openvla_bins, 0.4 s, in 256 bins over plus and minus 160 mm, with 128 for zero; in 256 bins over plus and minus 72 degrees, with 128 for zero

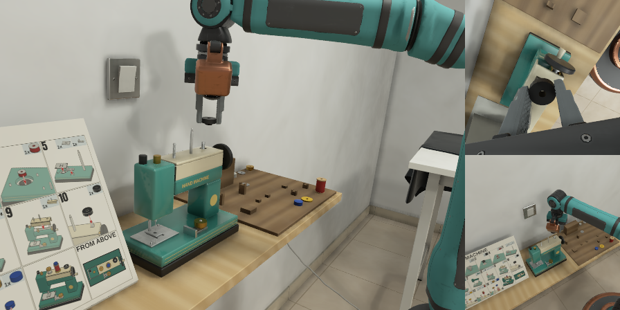R -51 -81 839, -7 96 27, 99 5 11, 31. Base. Camera 405, 7 -96 -27

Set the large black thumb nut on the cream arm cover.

126 128 125 128 128 128 43 128 128 128
